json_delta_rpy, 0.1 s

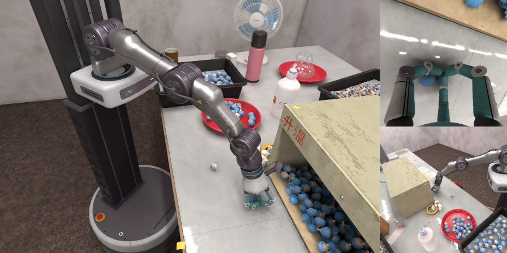R 630 -4 4, 36 0 -93, 46 -87 18, 4, tips 0 -9 110, 8 4 110, -7 4 110. Camera 685 -454 646, -44 63 -64, 83 56 -1

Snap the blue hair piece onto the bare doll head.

{"arm": {"position": {"x": -2.8, "y": -0.1, "z": 0.0}, "grip": 0.04}}
